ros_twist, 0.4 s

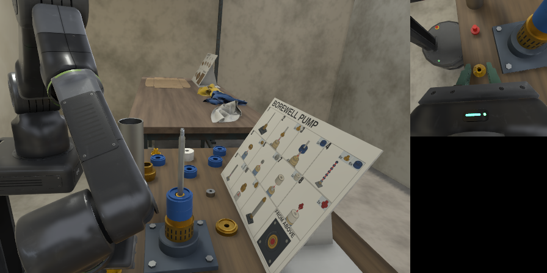R 323 -447 756, 6 64 -77, 100 -9 0, 36. Base. Camera 406 -839 1129, 18 92 -33, 98 -17 6

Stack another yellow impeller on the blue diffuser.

twist: {linear: {x: -0.001, y: -0.002, z: -0.015}, angular: {x: 0.00, y: 0.00, z: 0.00}}
gripper: {position: 0.036}
cmd_vel: {linear: {x: 0.000, y: 0.000}, angular: {z: 0.000}}
